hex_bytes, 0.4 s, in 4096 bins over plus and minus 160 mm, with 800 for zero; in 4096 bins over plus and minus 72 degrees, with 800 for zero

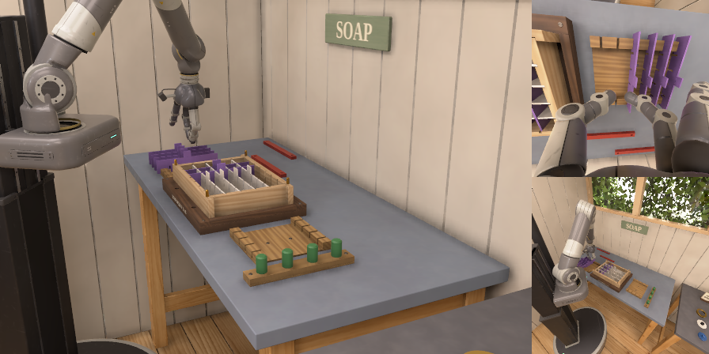R -253 438 1796, -5 99 10, -40 -11 91, 14, tips 0 -20 176, 30 119 162, 0 17 178, -30 124 157. Base. Camera 575, 0 31 95, 100 2 0

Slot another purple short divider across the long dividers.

82999FAED800800800E858008008008008127F6800800800800800800800800800
